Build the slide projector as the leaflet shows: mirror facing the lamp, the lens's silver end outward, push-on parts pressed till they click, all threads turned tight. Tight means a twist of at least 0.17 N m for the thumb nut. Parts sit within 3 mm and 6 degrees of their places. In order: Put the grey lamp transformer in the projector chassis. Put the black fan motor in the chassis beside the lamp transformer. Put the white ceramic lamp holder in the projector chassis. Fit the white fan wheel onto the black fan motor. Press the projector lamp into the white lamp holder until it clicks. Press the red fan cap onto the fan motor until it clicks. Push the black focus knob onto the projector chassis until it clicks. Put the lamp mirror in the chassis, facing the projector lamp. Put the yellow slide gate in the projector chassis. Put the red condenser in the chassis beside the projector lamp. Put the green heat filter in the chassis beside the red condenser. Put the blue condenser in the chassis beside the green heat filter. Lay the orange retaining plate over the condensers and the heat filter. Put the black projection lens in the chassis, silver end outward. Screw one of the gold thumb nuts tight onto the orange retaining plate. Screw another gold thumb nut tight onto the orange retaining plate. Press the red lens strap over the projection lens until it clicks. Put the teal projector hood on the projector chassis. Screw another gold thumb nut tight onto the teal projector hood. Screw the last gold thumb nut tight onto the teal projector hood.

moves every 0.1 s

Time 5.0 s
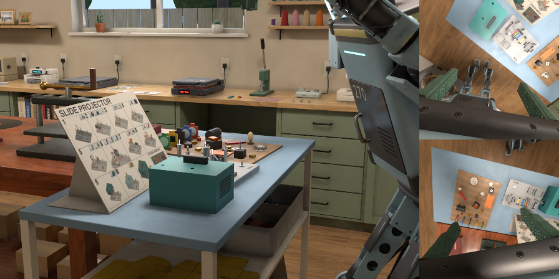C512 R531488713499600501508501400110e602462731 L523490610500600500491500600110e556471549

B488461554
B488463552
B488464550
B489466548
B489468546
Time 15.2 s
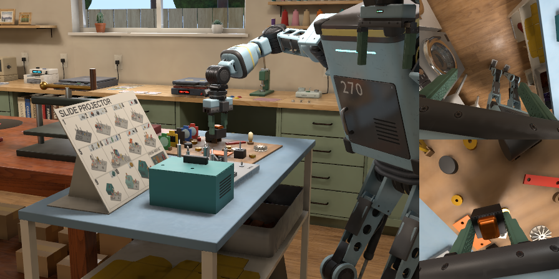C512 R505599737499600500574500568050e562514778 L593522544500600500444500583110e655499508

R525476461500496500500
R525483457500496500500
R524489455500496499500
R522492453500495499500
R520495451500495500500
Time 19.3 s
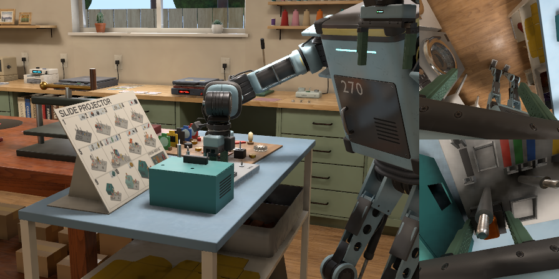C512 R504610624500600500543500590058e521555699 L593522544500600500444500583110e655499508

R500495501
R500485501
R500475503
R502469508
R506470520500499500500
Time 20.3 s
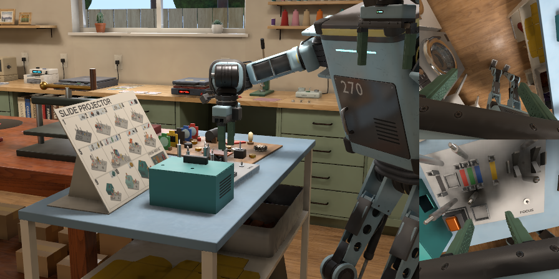C512 R510592649500600500541501591058e521548725 L593522544500600500444500583110e655499508

R516500554
R515499554500499500500
R515499554500498500500
R515499554
R516499553500499499500
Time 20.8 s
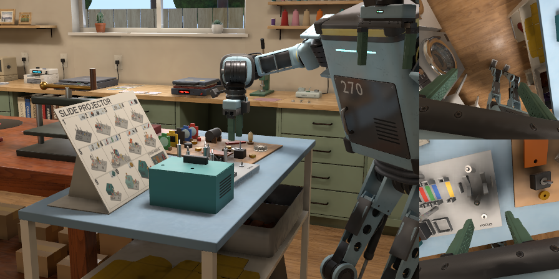C512 R517592676499600500539501592058e534540754 L593522544500600500444500583110e655499508

R515499553
R515501552500499500500
R514504550
R512508541500499500500
R507512527
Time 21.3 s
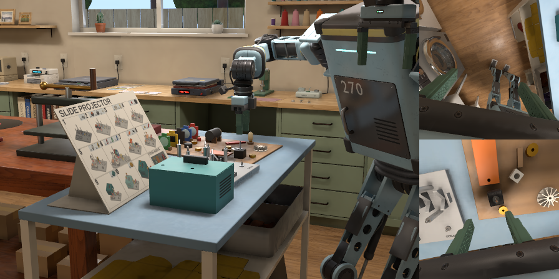C512 R526593705499600499537501593058e555522775 L594522544500600500444500583110e655499508

R503512514
R501507505
hold
hold
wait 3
R499500499
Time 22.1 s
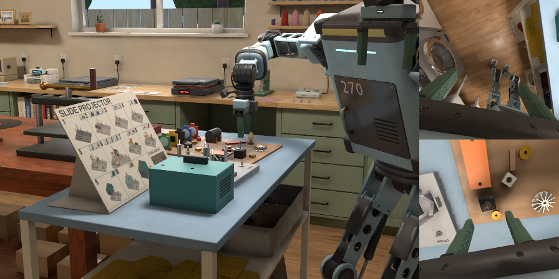C512 R526596709500600500537501593058e558519776 L593522544500600500444500583110e655499508

hold
hold
hold
R495505502501500500495
R491511504
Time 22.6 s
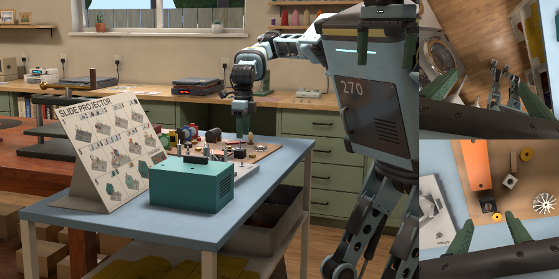C512 R525598709500600500537500593053e557520776 L594522544500600500444500583110e655499508

R493518504
R496522502
R499525500
R500526500
R500522500
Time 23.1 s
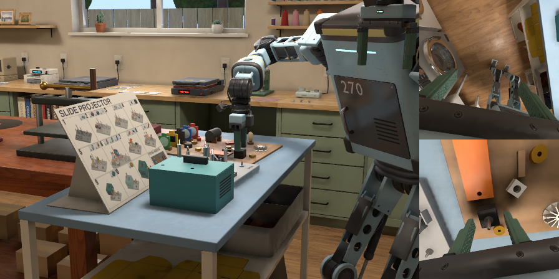C512 R524609710500600500537500593053e554525774 L593522544500600500444500583110e655499508

R500515500
R500508500
R500503500
hold
hold
R500500500500500500460
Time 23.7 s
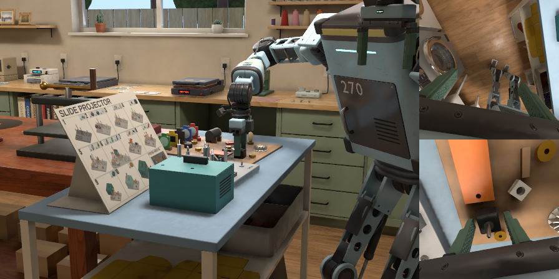C512 R523613710500600500537500593053e553527773 L593522544500600500444500583110e655499508

R500500500500500500460
R500500500500500500460
R500499500500500500464
hold
hold
R500495500
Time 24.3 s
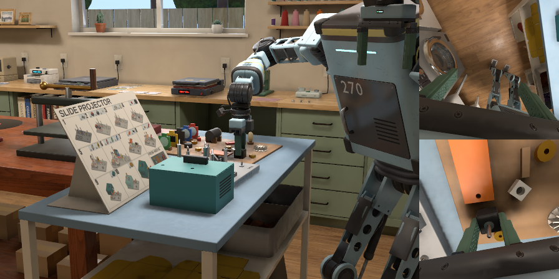C512 R523613710500600500537500593035e553527773 L593522544500600500444500583110e655499508

R500486500
R499475496
R498466490
R496462481
R494464471500501500500
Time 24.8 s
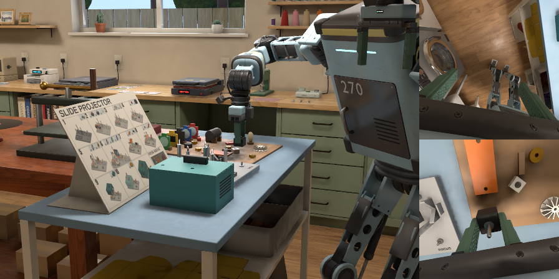C512 R523602707499600500537500593035e553525773 L593522544500600500444500583110e655499508

R492470461e472520479
R491478455500501500500e465524470
R490485452500501500500e462526463
R490491451500502500500e463525457
R491494450
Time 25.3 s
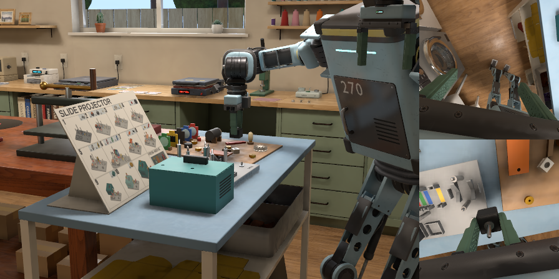C512 R518589682500600501540500592035e536537757 L593523544500600500444500583110e655499508

R490496449500501500500
R491501449500501500500
R490503449499502500500
R490507450
R491512452
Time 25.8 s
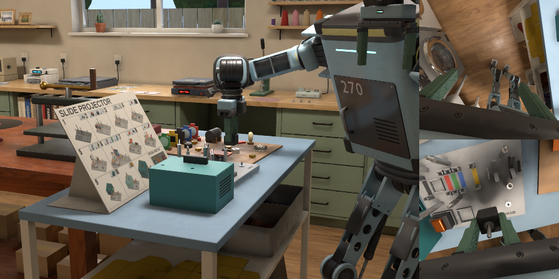C512 R513590655500600500542500591035e523546730 L593522544500600500444500583110e655499508

R492520457500501500500
R493527465
R496529477
R498525489499501501500
R499517497
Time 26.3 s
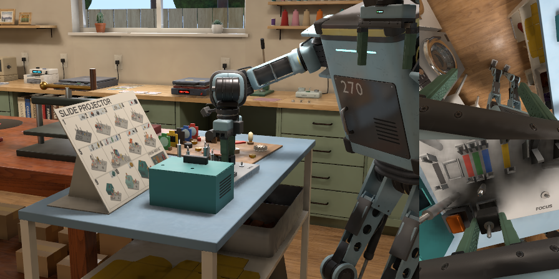C512 R511602638500600500543500590035e521554714 L593522544500600500444500583110e655499508

R500508500
hold
hold
R500499500
R500501500
R499505500500499500500
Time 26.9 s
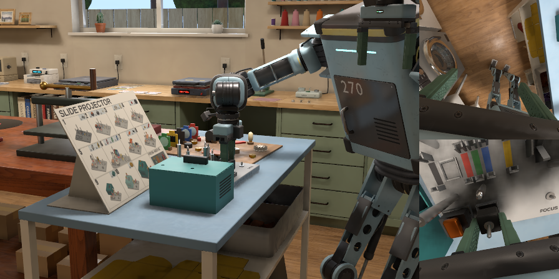C512 R510605638500600500543500590035e522555715 L593522544500600500444500583110e655499508

R500508500
R500508500
R500507500
R500507500
R500510500
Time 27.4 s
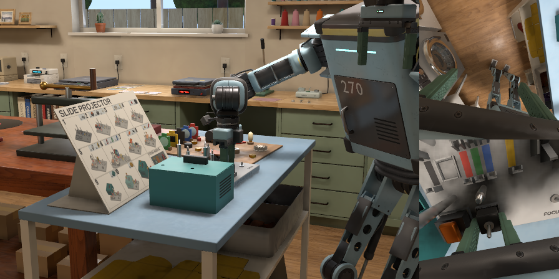C512 R510608638499600500543500590035e523556715 L594522544500600500444500583110e655499508

R500511500500500499500
hold
R500505500
R500502500
hold
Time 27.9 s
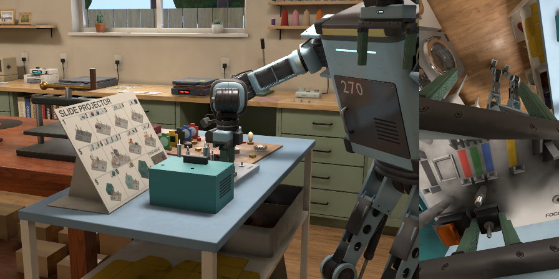C512 R510609638500600500543500590035e523556715 L593523544500600500444500583110e655499508

hold
R500503500
R500504500
R500506500
hold
R500507500
R500506500
R500504500
R500502500
R500501500
hold
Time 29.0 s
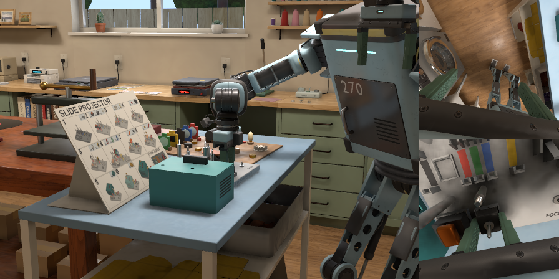C512 R510610638500600500543500590035e523557715 L593522544500600500444500583110e655499508

hold
R500502500500500500510
R500502500500500500508
hold
hold
R500495500
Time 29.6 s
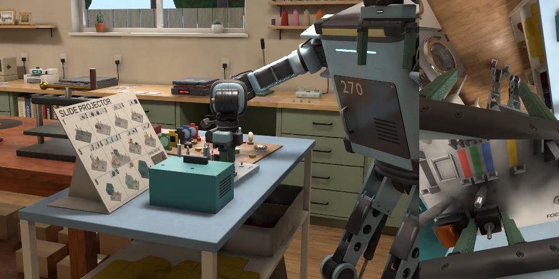C512 R510610638500600500543500590043e523557715 L593522544500600500444500583110e655499508

R500486500
R500475502500501500500
R501467506500502500500e494483505
R502464517500504500500
R504469531501507500500
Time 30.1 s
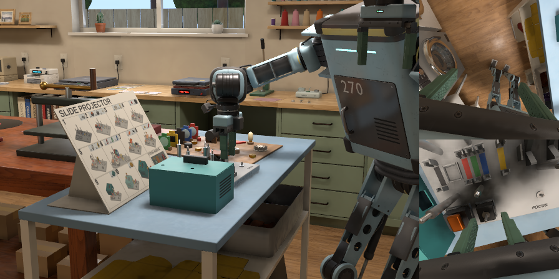C512 R511596641500600499545501589043e521550718 L593522544500600500444500583110e655498508

R506478542501510499500
R506486548500512500500
R506494551500512500500
R507499552500512499500
R507502552500513499500
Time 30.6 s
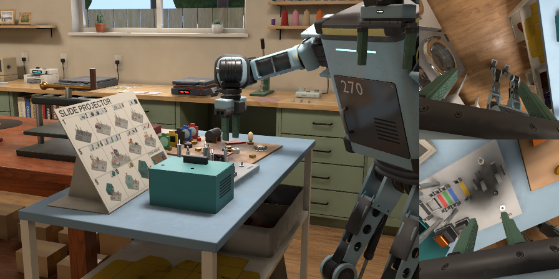C512 R514590667500600499563501578043e528544742 L593522544500600500444500583110e655499508

R507505551501513500500
R506507551501512500500
R506507551500512500500
R507507551500512500500
R507507551500513500500
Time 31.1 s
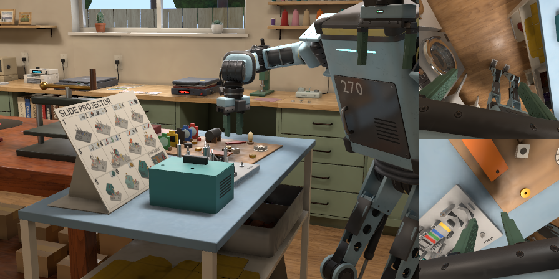C512 R517593692500600500578501563043e545532766 L593522544500600500444500583110e655499508

R506509551500513500500
R506511550500512499500
R506514547500511499500
R505518543500510500500
R504521533501508500500
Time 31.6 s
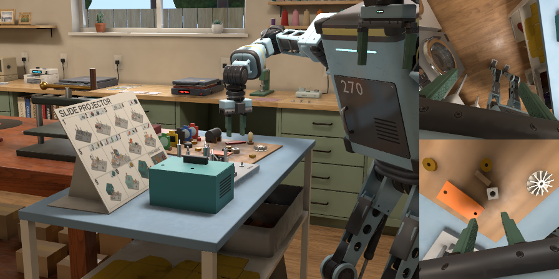C512 R520599718500600499590500544043e562514778 L593522544500600500444500583110e655498508

R502521519501505500500
R501516508
R500507503500501500500
hold
hold
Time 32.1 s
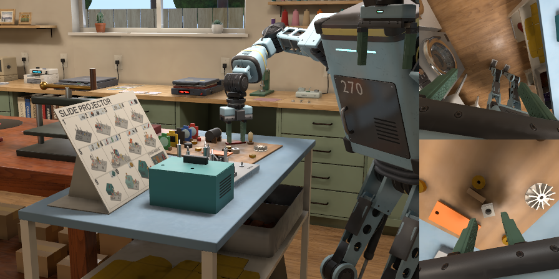C512 R520606726500600500592500538043e562513778 L593522544500600500444500583110e655498508

R500500499
R499505502500500501497
R497513507
R497518509
R498520505
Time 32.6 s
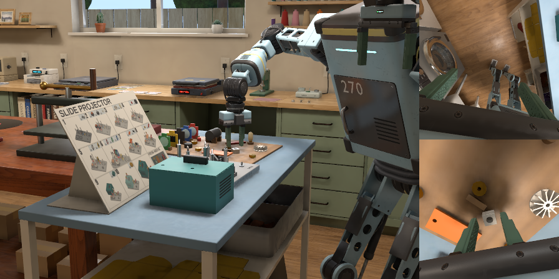C512 R519612728499600500592501538040e562514778 L593522544500600500444500583110e655498508

R500515501
R500507500
hold
hold
hold
R500500500500500501460
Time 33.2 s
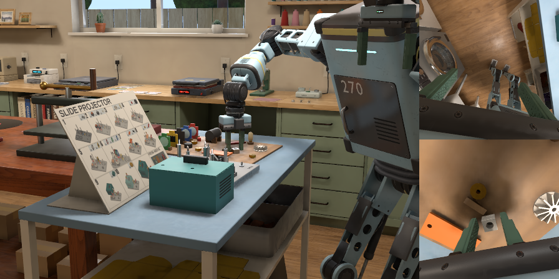C512 R519615729499600500592501538040e560516777 L593522544500600500444500583110e655498508

hold
hold
hold
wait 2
R500495500
R500486500
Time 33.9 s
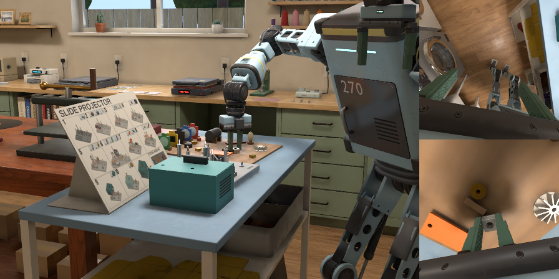C512 R519614729498600500592501538023e561516778 L593522544500600500444500583110e655499508

R498477494500499500500e506498502
R494470485501497499500e501501501
R489469474500494499500e491509496
R484474465500491499500
R481480457500489500500
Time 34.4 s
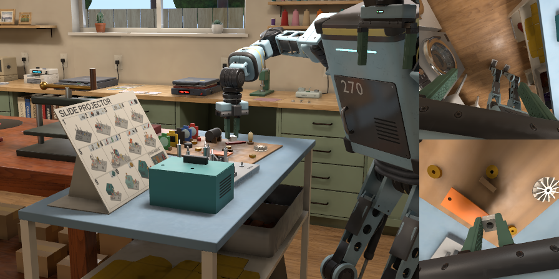C512 R515600718499600500589500545023e558518776 L594523544500600500444500583110e655499508

R480482455500489500500
R480485454500489500500
R480487453500489500500
R480488453500489500500
R480489453500489500500
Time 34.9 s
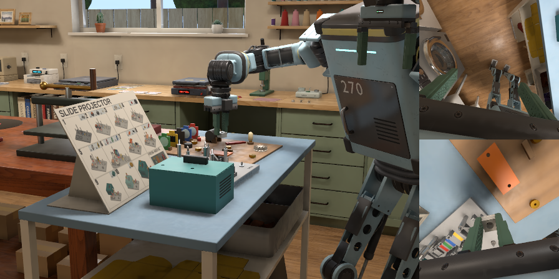C512 R505592693500600500578500563023e540536762 L593522544500600500444500583110e655499508

R480489453500489501500e468517460
R480490453500489501500
R480491453500489500500
R480494453500488500500
R480496453499488500500
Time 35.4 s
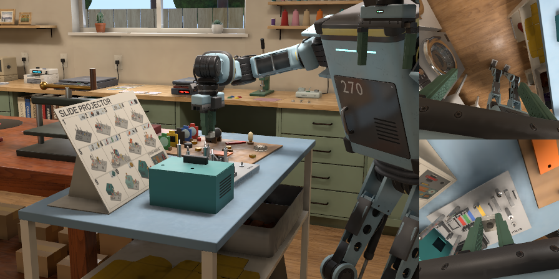C512 R494587668500600500563500578023e525543738 L593522544500600500444500583110e655499508

R480500452499489500500
R480507453500489500500
R481515455500489501500
R484524462499491501500
R488533472499494501500
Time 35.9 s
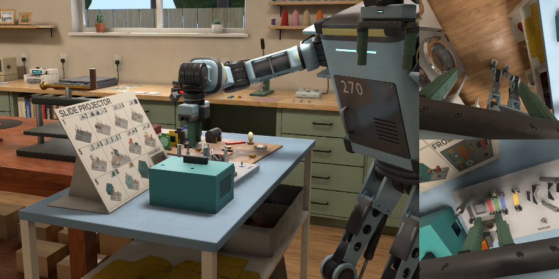C512 R485591645500600500548500588023e518546712 L593522544500600500444500583110e655499508

R492535483499496501500
R496530492
R499519498500500500500
R500509500
hold
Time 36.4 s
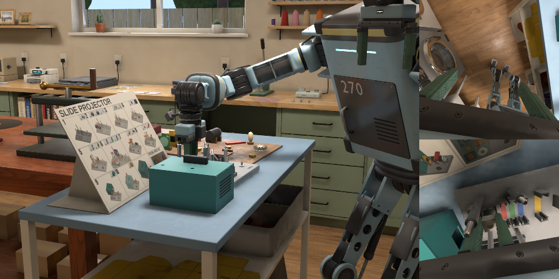C512 R483605639500600500543500590023e519551706 L593522544500600500444500583110e655499508

hold
hold
hold
R500500501
hold
R500500501
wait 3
R500506500
R500511500499499500500
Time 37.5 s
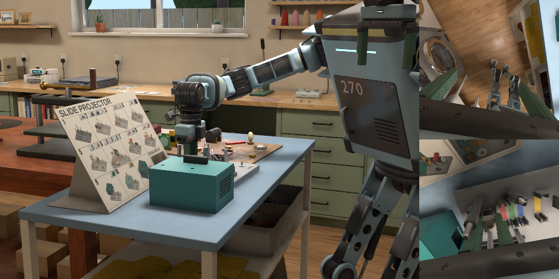C512 R482605639500600500543500590023e520551707 L593522544500600500444500583110e655499508

R500512500
R500510500
R500509500
R500508500
hold
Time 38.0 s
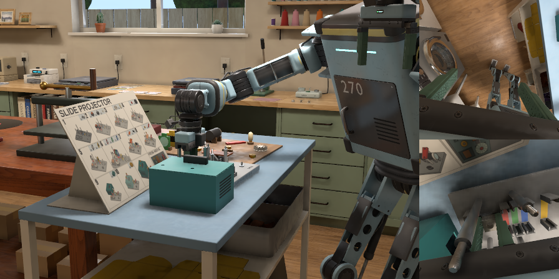C512 R483611639500600499542501591023e521553707 L593522544500600500444500583110e655499508

R500502500
hold
hold
R500501500500500500510
R500501500500500500509
hold
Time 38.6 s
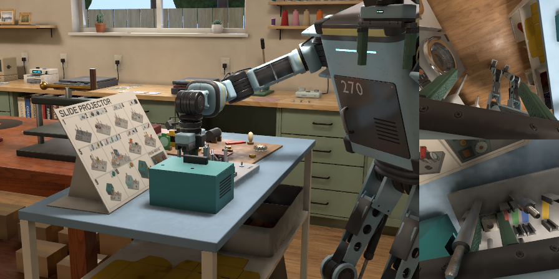C512 R483611639500600499542501591032e521554707 L593522544500600500444500583110e655499508

hold
R500494500
R500485500e496490501
R500472500
R500460502
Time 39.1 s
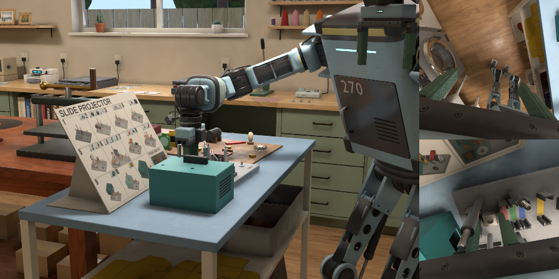C512 R482605639500600499543501591032e519550708 L593522544500600500444500583110e655498508

R502454508501499500500
R504450515500497500500
R507455526500496500500
R510465537500494499500
R513478545500492499500
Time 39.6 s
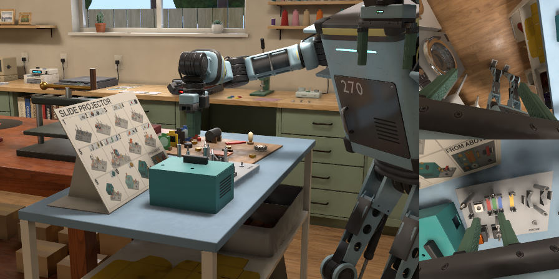C512 R485582650500600499537501593032e518541719 L593522544500600500444500583110e655498508

R516490550500491500500
R519500551501491500500
R521508550501491499500
R523512548500491499500
R524515547500491500500
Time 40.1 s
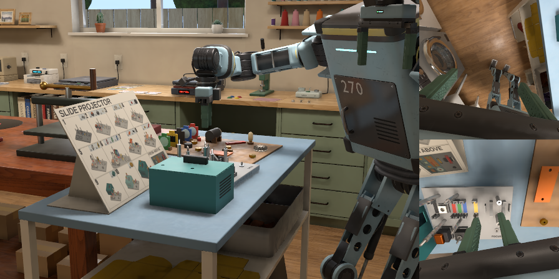C512 R495582677500600499521501598032e528539746 L593522544500600500444500583110e655498508

R525516546500491500500
R526517545500491499500
R528516544500491499500
R530516544500491500500
R531516542500491500500
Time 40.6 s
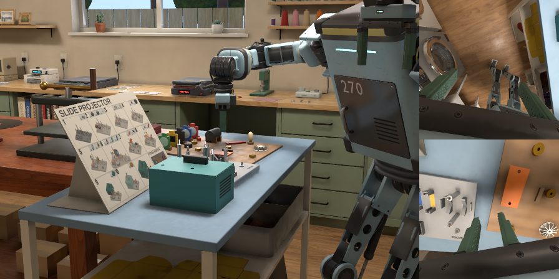C512 R509591701500600499504501600032e547529769 L593522544500600500444500583110e655498508

R533517541500491500500
R534517540500491500500
R535516539500492500500e537466516
R537515537500492499500e536469512
R538515535500491500500
